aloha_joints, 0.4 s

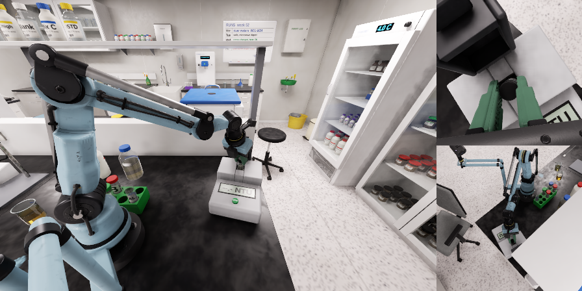R joints 17 17 119 11 68 152, 461 -105 134, 40 6 -91, 15 -99 0, 22. Camera 63 -376 489, 60 61 -52, 71 -70 0
[0.303, 0.298, 2.071, 0.188, 1.194, 2.656, 0.24]

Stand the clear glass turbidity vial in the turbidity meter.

[0.303, 0.347, 2.157, 0.188, 1.195, 2.656, 0.18]
